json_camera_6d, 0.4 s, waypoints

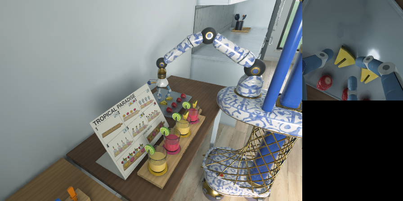R 80 -33 1259, 4 85 52, 42 -48 77, 46, tips 0 -45 146, 12 7 147, -30 17 147. Base. Camera 691, -4 -85 -52
{"arm": {"position": [0.080, -0.033, 1.259], "rotation": [-0.908, -0.187, 0.375, 0.418, -0.485, 0.768], "gripper": 0.046, "thumb": [0.000, -0.045, 0.146], "index": [0.012, 0.007, 0.147], "middle": [-0.030, 0.017, 0.147]}, "base": [0.000, 0.000, 0.000]}

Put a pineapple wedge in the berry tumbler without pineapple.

{"arm": {"position": [0.084, 0.003, 1.280], "rotation": [-0.896, -0.199, 0.396, 0.442, -0.480, 0.758], "gripper": 0.046, "thumb": [0.000, -0.045, 0.147], "index": [0.012, 0.007, 0.147], "middle": [-0.030, 0.017, 0.147]}, "base": [0.000, 0.000, 0.000]}
